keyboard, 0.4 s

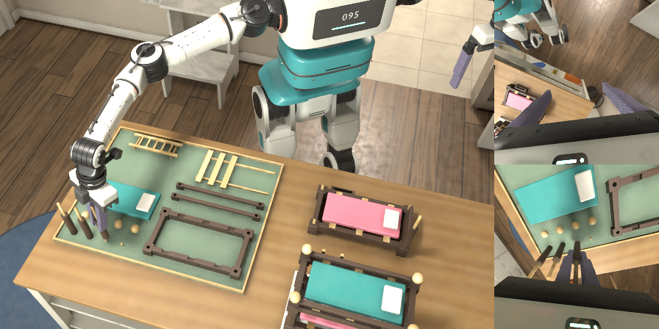R -391 1128 660, -12 98 -13, 76 0 -65, 19. L 614 901 976, 0 100 0, 95 0 31, 128. Base. Camera 1235, 0 80 60, 100 0 0

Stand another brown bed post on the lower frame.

R> d86 r20 w8 q9 x10
